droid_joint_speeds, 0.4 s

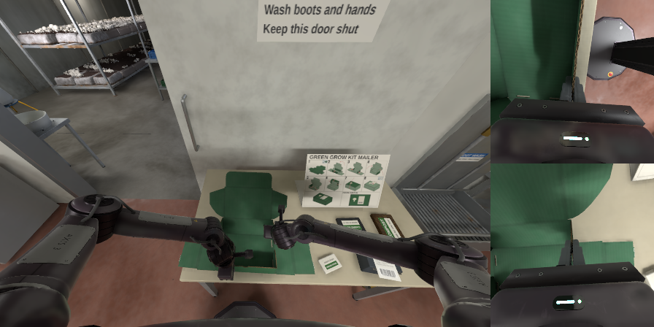R joints 42 44 -86 103 -31 -57 115, 446 -132 91, 47 -2 -88, -4 -100 0, 3. L joints 62 27 -114 99 -48 -26 62, 306 52 48, -2 -14 -99, -100 4 2, 3. Torso joints 905. Base. Head 0 45. Camera 135 -1 819, 71 0 -71, 0 -100 0

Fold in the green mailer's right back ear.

[0.18, -0.01, -0.83, 0.04, 1.25, -0.13, -0.47, 0.96, 0.00, -0.01, 0.00, -0.03, 0.00, 0.02, -0.01, 1.00, 0.003, 0.000, 0.000, 0.000, 0.00, 0.00]
